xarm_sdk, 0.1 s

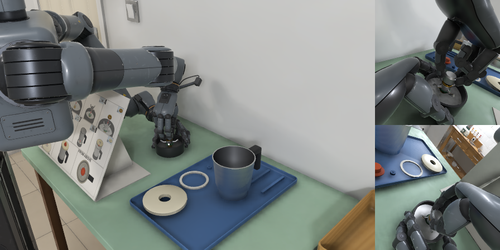R 421 142 68, 1 0 -100, -66 -75 0, 19, tips 17 31 123, 25 66 124, 6 66 124, -13 41 57. L 423 154 21, -27 -79 -55, -92 38 -9, 94, tips 17 9 123, 29 -105 124, 6 -99 126, -14 -43 56. Base. Camera 140 -845 618, 29 84 -45, 94 -35 -4
right.set_servo_cartesian([420.7, 142.4, 67.7, -179.8, -0.5, -41.1])
right.set_gripper_position(164)
right.move_thumb(16.6, 31.2, 122.7)
right.move_index(25.2, 66.0, 124.4)
right.move_middle(5.6, 66.5, 124.4)
right.move_ring(-13.4, 41.4, 57.3)
left.set_servo_cartesian([423.2, 154.4, 21.2, -170.7, -56.0, -120.2])
left.set_gripper_position(836)
left.move_thumb(16.7, 8.8, 123.0)
left.move_index(28.9, -104.7, 123.9)
left.move_middle(5.6, -99.4, 125.8)
left.move_ring(-13.6, -43.0, 56.3)
base.move(0.0, 0.0, 0.0)

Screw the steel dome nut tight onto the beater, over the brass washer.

right.set_servo_cartesian([420.0, 140.4, 66.8, -179.9, -0.5, -68.2])
right.set_gripper_position(35)
right.move_thumb(18.1, 41.1, 120.2)
right.move_index(25.3, 62.3, 123.5)
right.move_middle(5.6, 61.2, 122.8)
right.move_ring(-13.3, 41.8, 56.9)
left.set_servo_cartesian([423.2, 154.0, 20.8, -171.0, -56.0, -119.9])
left.set_gripper_position(701)
left.move_thumb(18.8, -7.9, 126.0)
left.move_index(28.2, -93.7, 127.0)
left.move_middle(4.6, -92.9, 126.5)
left.move_ring(-13.4, -42.6, 56.7)
base.move(0.1, 0.0, 0.0)
